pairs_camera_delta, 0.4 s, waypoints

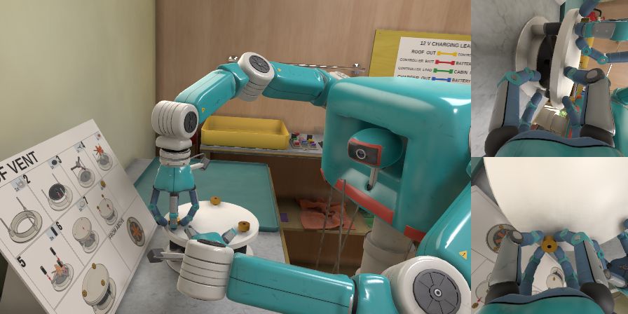R -128 133 757, -6 96 28, 11 29 -95, 25, tips 0 -21 122, 18 0 123, 0 18 123, -19 0 123. L -50 185 709, -4 15 99, -66 -75 8, 50, tips 0 36 123, 27 0 122, 0 -27 122, -40 0 123. Base. Camera 454, 6 -96 -29

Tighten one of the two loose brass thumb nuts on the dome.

R: position x=-1 y=+0 z=+0 rotation rx=+2.9 ry=-48.5 rz=-14.1 grip=+1 thumb thumb_x=+0 thumb_y=+1 thumb_z=+0 index index_x=+2 index_y=+0 index_z=+0 middle middle_x=+0 middle_y=+1 middle_z=+0 ring ring_x=-1 ring_y=+0 ring_z=+0 | L: position x=+1 y=+9 z=+3 rotation rx=-1.1 ry=+0.2 rz=-0.6 grip=-17 thumb thumb_x=+0 thumb_y=-6 thumb_z=-1 index index_x=+0 index_y=+0 index_z=+0 middle middle_x=+0 middle_y=+0 middle_z=+0 ring ring_x=+9 ring_y=+0 ring_z=-1 | base forward=+0 left=+0 turn_left=+0.0
